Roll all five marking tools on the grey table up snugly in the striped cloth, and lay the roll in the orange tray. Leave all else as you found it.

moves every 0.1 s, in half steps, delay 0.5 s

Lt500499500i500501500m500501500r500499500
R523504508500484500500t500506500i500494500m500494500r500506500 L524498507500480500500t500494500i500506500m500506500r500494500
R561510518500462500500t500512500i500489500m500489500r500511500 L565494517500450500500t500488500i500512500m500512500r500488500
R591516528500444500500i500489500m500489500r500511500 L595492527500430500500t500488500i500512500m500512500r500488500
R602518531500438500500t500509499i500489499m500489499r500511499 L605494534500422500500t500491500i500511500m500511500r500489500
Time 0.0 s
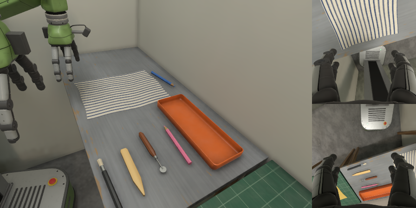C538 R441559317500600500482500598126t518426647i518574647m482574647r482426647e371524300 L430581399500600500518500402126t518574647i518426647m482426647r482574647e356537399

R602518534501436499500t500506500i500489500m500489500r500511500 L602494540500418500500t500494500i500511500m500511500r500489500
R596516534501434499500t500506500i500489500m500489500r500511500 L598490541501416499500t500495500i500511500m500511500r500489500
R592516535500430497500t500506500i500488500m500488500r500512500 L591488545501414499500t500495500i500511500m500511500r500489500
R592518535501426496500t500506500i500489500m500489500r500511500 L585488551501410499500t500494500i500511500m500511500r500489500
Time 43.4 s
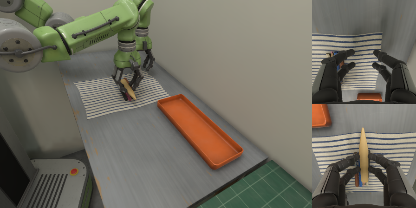C538 R481599404500600499410500456018t518483646i518517646m482517646r482483646e425543350 L492599446500600499589501545043t518529647i518470647m482470647r482530646e419556425

Rt500498500i500502500m500502500r500498500
Rt500498500i500502500m500502500r500498500
hold
Rt500498500i500502500r500498500
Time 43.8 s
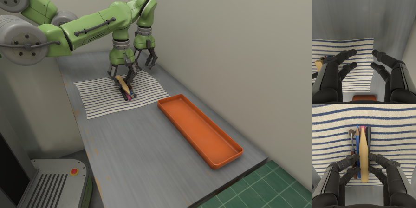C538 R475603415500600500410500456019t518482647i518517646m482518646r482483646e424543357 L495600450500600500589500545038t518527646i518473646m482473646r482526646e422555428

R497494497m500501500
R499476496
R507458496t500498500i500503500m500503500r500497500
R537460491t500493500i500507500m500507500r500493500
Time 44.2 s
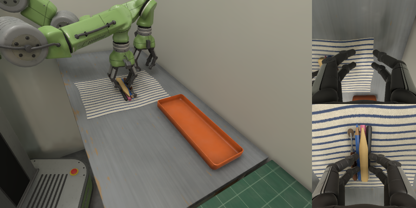C538 R475605415500600500410500456023t518480647i518520647m482520647r482481647e424544357 L495600450500600500589500545040t518528647i518472646m482472646r482528646e422555428

R568476489
R589492484500498500500
R596502483500498500500
R598506482
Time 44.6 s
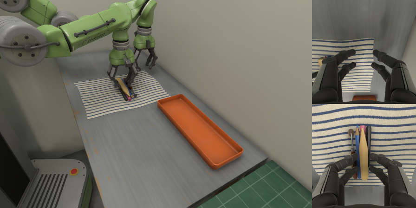C538 R475603415500600500410500456026t518479647i518521647m482521647r482479647e424544357 L494600450500600500589500545040t518528647i518472646m482472646r482528646e422555428

R595504482
R575502487500498497500
R552500490
R538500493
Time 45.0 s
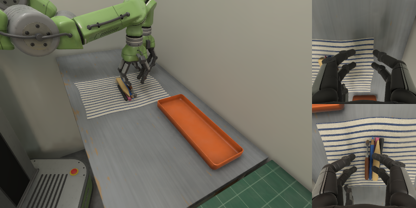C538 R487598413500600500410500456039t518472647i518527647m482527647r482473647e432538359 L494600450500600500589500545040t518528647i518472646m482472646r482528646e422555428

R538502493501500499500
R535500493
R521498493
hold
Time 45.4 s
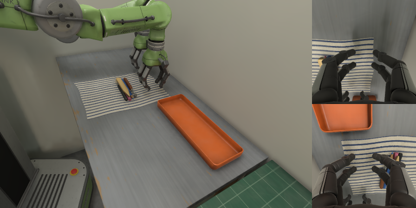C538 R507600410500600500411499455040t518472647i518528647m482528647r482472647e446527362 L495600450500600500589500545040t518528647i518472646m482472646r482528646e422555428

hold
L497496497
hold
hold
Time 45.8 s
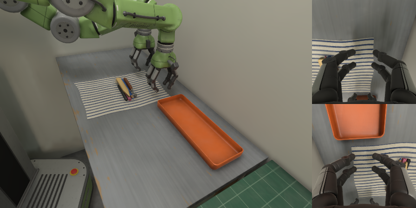C538 R515600409500600500411500455040t518472647i518528647m482528647r482472647e454516365 L494600450500600500589500545040t518528647i518472646m482472646r482528646e422555428

hold
hold
R494496494e501510499
R494496492 L500498494 B501499502
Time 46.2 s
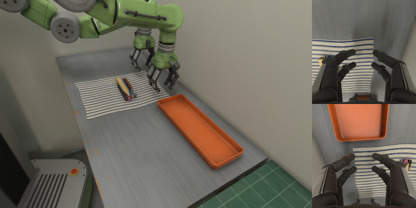C538 R516600409500600500411500455040t518472647i518528647m482528647r482472647e456514365 L494600450500600500589500545040t518528647i518472646m482472646r482528646e422555428

R494498486500502500500 L499498490500502500500 B502499505
R493498482500504500500 L500498486500504500500 B503498508
R493498476500504500500 L503498483500504500500 B504498510
R493496476500506500500 L504498482500506500500 B506497513
R491498472500506500500 L503498477500506500500 B507497515
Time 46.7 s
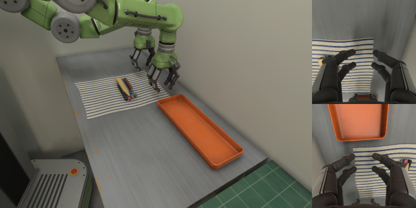C538 R516600409500600500411500455040t518472647i518528647m482528647r482472647e455514365 L495600450500600500589500545040t518528647i518472646m482472646r482528646e422555428

R494500469500506500500 L504498476500506500500 B507496517
R493500465500508500500 L506498472501508499500 B507496519
R493498462500508500500 L506498469501510499500 B508495521
R489498460500508500500 L504498467500510500500 B509495522
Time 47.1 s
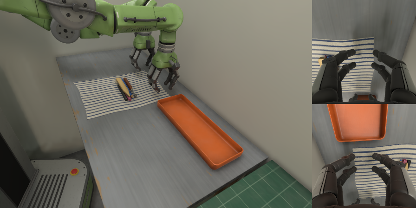C538 R516600408500600500411500455040t518472647i518528647m482528647r482472647e454522363 L495600449500600500589500545040t518528647i518472646m482472646r482528646e422555428

R490498459500510500500 L506498466500508500500 B510495523
R491500458500510500500 L507498465500508500500 B510495524
R494500458500510500500 L507498465500510500500 B510494524
R493500456500510500500 L506498463500510500500 B510494524
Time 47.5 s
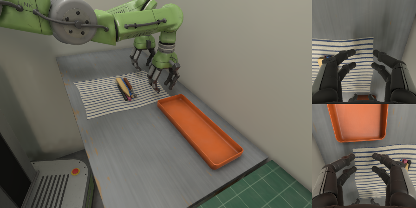C538 R516600408500600500411500455040t518472647i518528647m482528647r482472647e454530361 L495600450500600500589500545040t518528647i518472646m482472646r482528646e423555427

R493498456500510500500 L506498463500510500500 B510494524
R491498458499510501500 L504498465500510500500 B510495524
R491498460499510501500 L506498466500510500500 B510495524
R491498460500508500500 L506498469500508500500 B510495523
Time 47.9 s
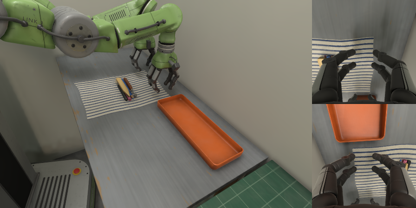C538 R516600408501600500411501455040t518472647i518528647m482528647r482472647e455537359 L495600449500600500589500545040t518528647i518472646m482472646r482528646e423555426

R493500462500508500500 L507498470499508499500 B509495522
R494500466500508500500 L506498472499508499500 B508496520
R494498469499508501500 L504498473500508500500 B507496518
R494496472500506500500 L503496477500506500500 B507496516
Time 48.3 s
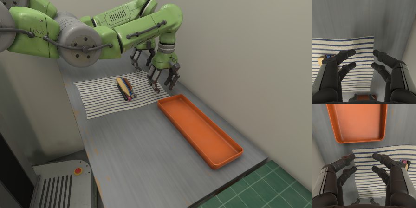C538 R516600408500600500411501455040t518472647i518528647m482528647r482472647e457542357 L495600449500600500589500545040t518528647i518472646m482472646r482528646e423555426

R494498475500506500500 L503498480500506500500 B506497514
R496500479 L503498483500506500500 B505497512
R496500484499504501500 L500500486 B503498509
R497498489 L499498490500502500500 B503498507
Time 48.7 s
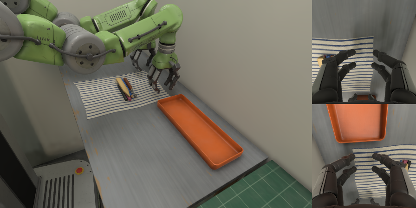C538 R516600408500600501411501455040t518472647i518528647m482528647r482472647e458545356 L495600449500600500589500545040t518528647i518472646m482472646r482528646e423555425

R497498492 L499498493
hold
hold
L499498499
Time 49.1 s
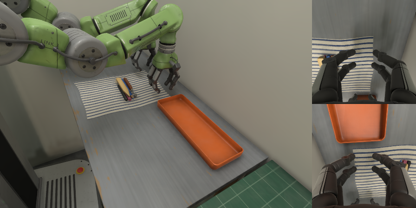C538 R516600408500600500411500455040t518472647i518528647m482528647r482472647e460547355 L495600449500600500589500545040t518528647i518472646m482472646r482528646e424555425

Re499486499
hold
hold
Re499486499
hold
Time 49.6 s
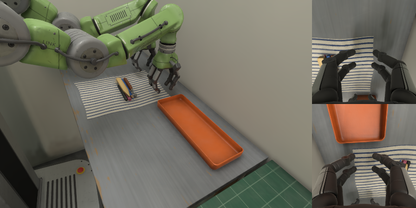C538 R516600408500600500411500455040t518472647i518528647m482528647r482472647e460548355 L495600449500600500589500545040t518528647i518472646m482472646r482528646e424555425

Re500484497
hold
Re503506503 Le504510501
R497514503 L494516500
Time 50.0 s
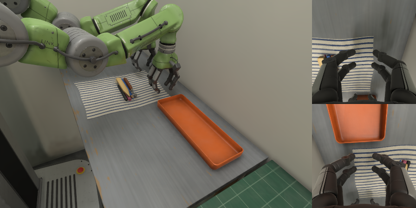C538 R516600408500600500411500455040t518472647i518528647m482528647r482472647e460547355 L495600449500600500589500545040t518528647i518472646m482472646r482528646e424555425

R496536507 L492538503
R496542507 L492544503500498500500
R497536503 L494536500
R497520500 L496520499
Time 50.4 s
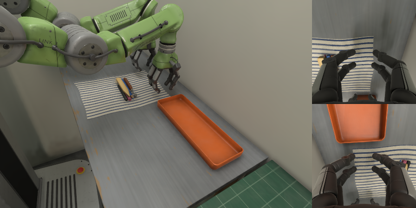C538 R516600408500600500411500455040t518472647i518528647m482528647r482472647e460545354 L495600449500600500589500545040t518528647i518472646m482472646r482528646e424555425

hold
hold
hold
hold
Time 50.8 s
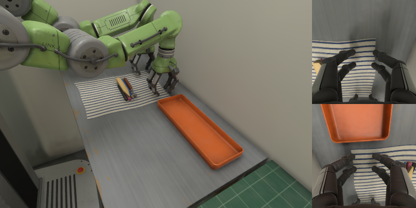C538 R516606409500600500411499455040t518472647i518528647m482528647r482472647e460548355 L494606450500600500589500545040t518528647i518472646m482472646r482528646e423559425

R499502499
R499504499 L499500499
R499506499r500499500
Rt500501500i500499500m500499500r500501500 Lt500498499r500499500
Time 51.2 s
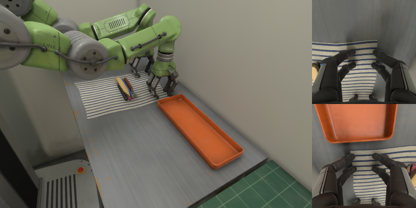C538 R515609409500600500411500455040t518472647i518528647m482528647r482472647e460549355 L494609450500600500589500546040t518528647i518472646m482472646r482528646e422560424

R497506497t500504499i500494499m500494499r500505499 L499502499t500496499i500505499m500505499r500495499
Rt500510498i500486497m500486497r500513497 Lt500489497i500514496m500514496r500486496
R496506496t500518494i500475491m500474491r500525491 L497502497t500481494i500527491m500527491r500473491
R496506496t500524491i500468486m500468486r500532486 Lt500473489i500536483m500536483r500463483
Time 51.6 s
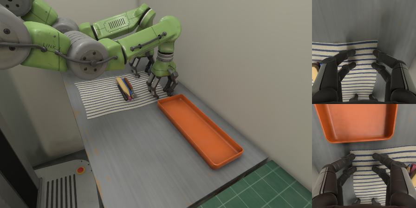C538 R515609409500600500411500455040t518472647i518528647m482528647r482473646e460549355 L494609450500600500589500546040t518528647i518472646m482472646r482528646e422560424

R494504494t500518494i500477490m500476490r500524490 L497498497t500480492i500527488m500527488r500473487
R494500497t500506499i500493499m500491498r500509498 L494498497t500512506i500484508m500485507r500516507
R494502497t500503500i500496500m500494499r500506499 L494500497t500514506i500481509
R494504497t500497502i500504503m500502502r500498502 Lt500511505i500484507m500487506r500514506
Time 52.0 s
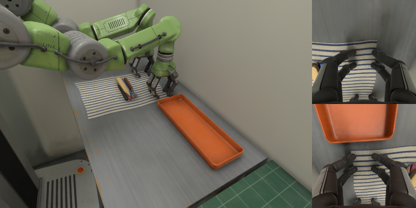C538 R515609409500600500411500455032t518476646i518524646m482524646r482477645e460549355 L494609449500600500589500546032t518524646i518476645m482476645r482524645e422560424

R496506496t500491503i500512505m500510504r500490504 L497502497t500506503i500492503m500493503
R496508496t500492504i500513506m500511505r500489505 Li500498501m500498501r500502501
R496508496t500491505m500510504 L496506496t500498499i500504499m500504499r500496499
R494510494t500493503i500506503r500494503 L494506497t500491497i500513496m500513496r500486496
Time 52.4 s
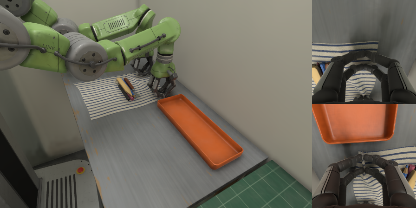C538 R515610409500600500411500455000t518490642i518506640m482508641r482493641e459550355 L493609449500600500589500546000t518509642i518496639m482494640r482506640e421560424

R494510494t500500501i500498500m500498500r500503500 L494504497t500484493i500523490m500523490r500476490
R494510494t500507498i500488496m500487496r500513496 L497502497t500479490i500529484m500529484r500470484
R494508494t500515494i500478490m500477490r500523490 L497500497t500482491i500525486m500525486r500475486
R492508494t500521490i500472484m500471484r500529484 L497502497t500486494i500520490m500520490r500481490
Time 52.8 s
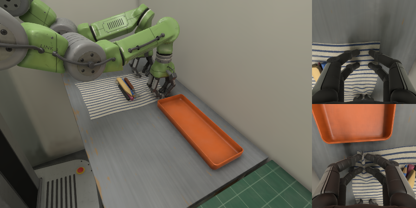C538 R514610408501600500411501455010t518486644i518512644m482512644r482487644e459550354 L493609449500600500589500546020t518518646i518482646m482482646r482519646e421560424

Rt500518491i500476486m500474485r500526485 L496502496t500486494
R493504496t500516493i500478488m500476487r500524487 L494502497t500485493i500521489m500521489r500480489
R493504496t500521488i500470481m500469480r500531480 L494504497t500479488i500528481m500528482r500471482
Rt500522488i500469480m500468479r500532479 L494504497t500477487i500530480m500529481r500470481
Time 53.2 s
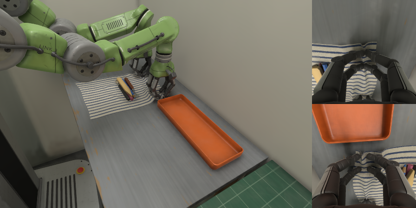C538 R514609408501600500411501455014t518484646i518514645m482514645r482485646e459550354 L492610449500600500589500546000t518509643i518495642m482495641r482505642e420561424

R494506497t500523487i500469479m500467478r500533478 Li500530479m500529480r500469480
R494506497 L496504496m500530480
R493508496 L496504496
R493506496 L494504497
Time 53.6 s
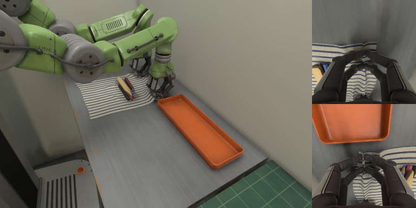C538 R513610408500600500411500455000t518491643i518506643m482507643r482493643e458550354 L492610448500600500589500546000t518508643i518495643m482495642r482506642e420561424

R493506496 L494504497t500477486
R493508496i500468479 L494504497
R493508496 L493504496
R492506494
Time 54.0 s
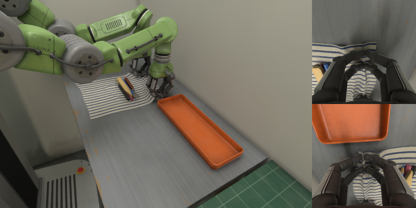C538 R513610408501600500411501455000t518491644i518506643m482507643r482493644e458551353 L491610448500600500589500546000t518507644i518496642m482495642r482505642e419561423

hold
L497502497
hold
Lr500469479
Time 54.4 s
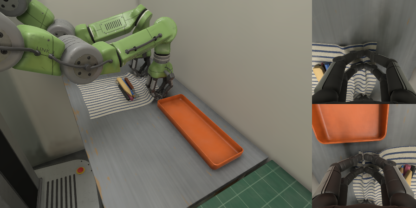C538 R512610407501600500411501455000t518491644i518506643m482507644r482493644e457551353 L491610448500600500589500546000t518507644i518496642m482495642r482505643e419561423

hold
R492492494 L493488496
R486472492 L487470493
R480454489 L479454487
R470448484 L469448483i500530479
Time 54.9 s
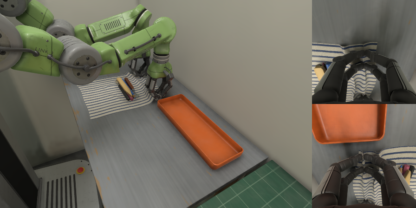C538 R512610407501600500411501455000t518491644i518506643m482507644r482493644e457551353 L490609448500600500589500546000t518507644i518496642m482495642r482505643e418561423

R456450476 L458450477
R445452470 L448454470
R436462468 L438468466
R432476463 L432480463
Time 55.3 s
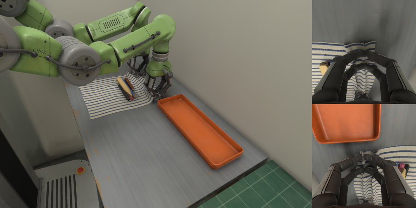C538 R510606406500600500411500455000t518491644i518506643m482505643r482496643e456551352 L489606447500600500589500546000t518507644i518496642m482495642r482505642e418561423

R431494462 L429496463
R429508463 L431510465
R435526466 L441526469t500483490i500523485m500524485r500476485
R445538470 L450538473t500502499i500501498m500502498r500498498
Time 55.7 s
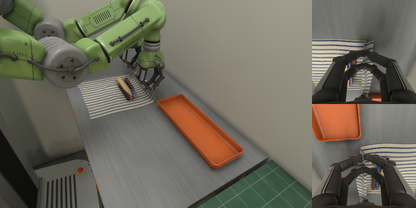C538 R501596401500600501411501455000t518491644i518506643m482505643r482496643e450551347 L480596442501600500589499546000t518507644i518496642m482495642r482505642e411559420

R459546479t500518490i500475484m500476485r500524485 L463544480t500520503i500478504m500479504r500521504
R473546484t500500498i500497497m500498497r500501497 L475544486t500525503i500471504m500473504r500527504
R482532490t500482502i500520503m500521503r500479503 L484530490i500472505
R487514493t500477503i500527504m500527504r500473504 L489512494
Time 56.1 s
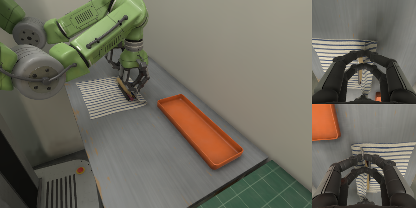C538 R488595395500600501411501455000t518491644i518506643m482505643r482496643e440553338 L467595436501600500589499546000t518507644i518496642m482495642r482505642e397559415

R489502494t500478503i500528504 L489498494t500502500i500495500
R490500493t500490502i500515502 L489494494
R482486490t500497500i500505500m500505500r500493500 L482482490
R472468486r500496500 L470466484
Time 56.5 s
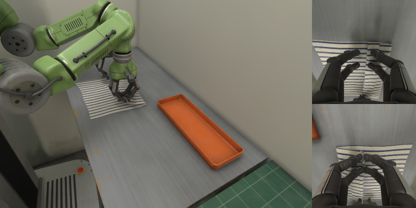C538 R479604390500600500411500455000t518490644i518506643m482505643r482495643e433557331 L459604431500600500589500546024t518522646i518483645m482482645r482518645e388564413

R462462479500514500500t500501500r500498500 L459464479500484500500
R456470473497534500500 L452472477501462501500
R452484469496560501500r500501500 L446486477501438504500
R452494466494580503500e477496466 L443496480501418507500
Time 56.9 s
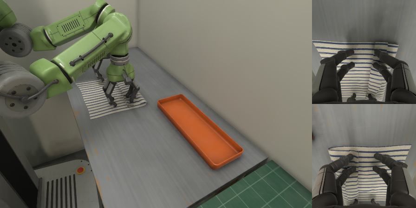C538 R477605389500600500411500455049t518467647i518532647m482531647r482470647e431558329 L456604430500600500589500546048t518532647i518468646m482468647r482532647e385564412

R449502463494592503500e476490462 L441502480501408507500
R449504463494596503500e476488459 L442504479501406507500
R449504463494598503500e477494460 L442504479501404507500
R450504462494598503500e479498459 L441504480500404506500e443474489
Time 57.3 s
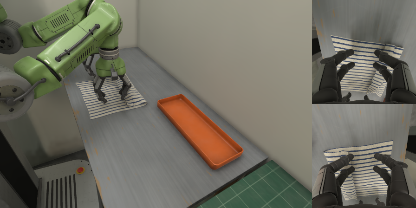C538 R469599385500600499405500469048t518468647i518532647m482532647r482467646e428557325 L448598426500600501580500561048t518532647i518468646m482468647r482532647e379562411

R450504462494598503500e479502459 L439504479500404506500e441478489
R450504465494596503500 L442504479501406507500e446486489
R463504475494570503500 L459504484501432504500
L482500493500468503500
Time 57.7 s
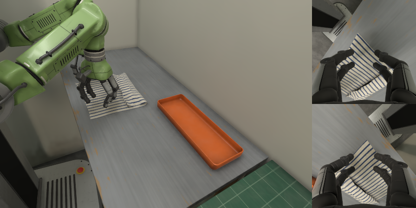C538 R459599377497600497406499534048t518468647i518532647m482532647r482468646e422555316 L436598422495600500526501596048t518532647i518468646m482468647r482532647e369561409

R499498499 L497500500
hold
R501502501500500500500
R500516511500504500500e503502506 L504510493500492500500e500498500
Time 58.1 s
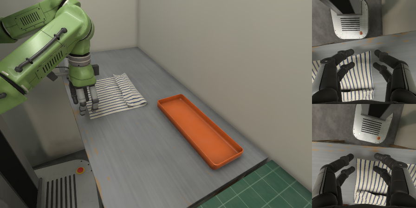C538 R448600370493600496448500586048t518468647i518532647m482532647r482468646e418556308 L424599418492600497461500592048t518532647i518468646m482468647r482532647e357557407

R499536527500508500500 L508522483500482500500
R500544528500508500500 L513530479500476500500
R501538518 L513532482500478500500
R501524507 L508528489500484500500
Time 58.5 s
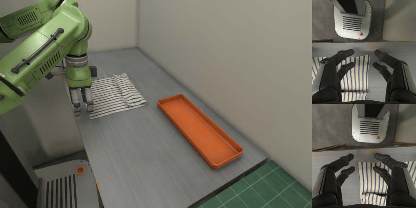C538 R447599369492600496454500589048t518468647i518532647m482532647r482468646e417557306 L423599418492600496454500589048t518532647i518468646m482468647r482532647e355557406

L503524494
L500514497
hold
L501500499
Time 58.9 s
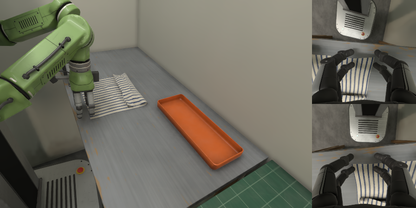C538 R447606374492600496458501591048t518468647i518532647m482532647r482468646e419560309 L424604415492600495444500583048t518532647i518468646m482468647r482532647e355559408

Rm500501500
hold
R499502499
R499504499 L500502500
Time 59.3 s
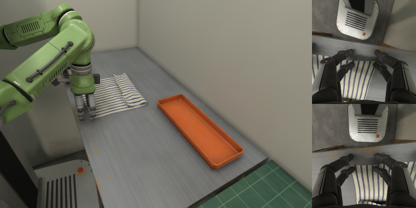C538 R447608374492600496458500591048t518468647i518532647m482532646r482468646e419561309 L425608414493600495440500580048t518532647i518468646m482468647r482532647e355562410

hold
Rt500501500i500499500m500500501 Lt500499500i500501500m500501500r500499500
R500506500t500503499i500496499m500497500r500503500 Lt500497499i500504499m500504499r500495499
Rt500501500i500499500m500500501r500500501 L499502499t500499500i500500501m500501500r500499500
R499504501t500502500i500497500m500498500r500502500 L500502497t500497500i500503500m500504500r500496500
